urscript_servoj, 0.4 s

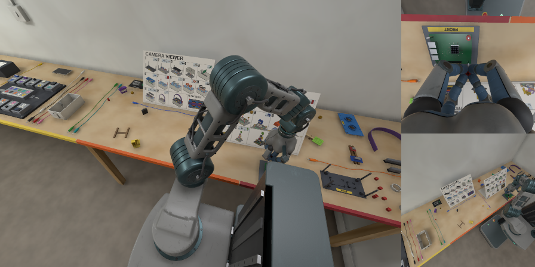R joints 90 54 17 112 0 51 -100, -227 -375 89, 0 0 -100, 71 -70 0, 7, tips 0 -13 156, 13 0 156, 0 13 156, -13 0 156. Torso joints 553. Base. Head -74 50. Camera -40 89 720, 17 -61 -77, -96 -27 0
servoj([1.5640, 0.9504, 0.3026, 1.9556, -0.0001, 0.8863, -1.7401])
rq_move(243)
set_thumb([0.000, -0.013, 0.156])
set_index([0.013, 0.000, 0.156])
set_middle([0.000, 0.013, 0.156])
set_ring([-0.013, 0.000, 0.156])
set_torso([0.553])
set_base([0.000, 0.000, 0.0000])
set_head([-1.2987, 0.8782])

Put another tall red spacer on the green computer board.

servoj([1.5616, 0.9524, 0.3197, 1.9653, 0.0000, 0.8596, -1.7391])
rq_move(255)
set_thumb([0.000, -0.010, 0.155])
set_index([0.007, -0.001, 0.154])
set_middle([0.001, 0.008, 0.154])
set_ring([-0.007, -0.001, 0.153])
